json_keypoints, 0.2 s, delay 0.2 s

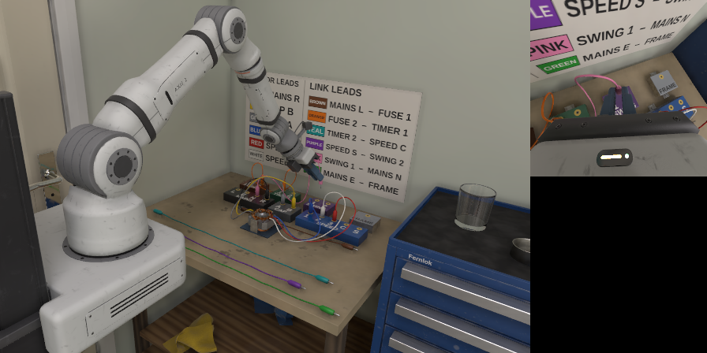R 769 -80 115, 56 -41 -73, -37 -90 22, 11. Base. Camera -376 -642 602, 78 52 -36, 56 -82 3
{"arm": {"points": [702.2, -31.5, 202.5, 774.6, -66.4, 112.0, 763.2, -94.3, 118.9]}, "base": [0.0, 0.0, 0.000]}

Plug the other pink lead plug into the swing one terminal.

{"arm": {"points": [698.5, -30.4, 187.6, 771.0, -63.0, 97.2, 760.9, -80.3, 97.6]}, "base": [0.1, 0.0, 0.000]}
